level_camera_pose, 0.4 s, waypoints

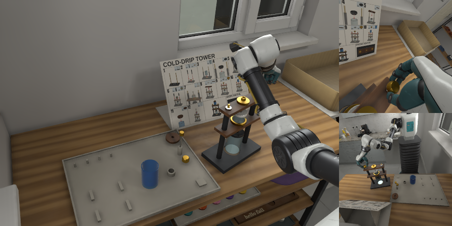R 336 549 899, -1 100 0, 56 1 83, 21, tips 15 29 124, 24 65 125, 6 65 125, -10 42 56, -22 42 51. Base. Camera 825, 2 60 80, 100 -4 0
R584637475499600500556501583021t500500500i500500500m500500500r500500500l500500500 B500500500

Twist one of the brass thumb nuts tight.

R584637475500600500595500530006t501510497i499494499m500495498r500501500l501499500
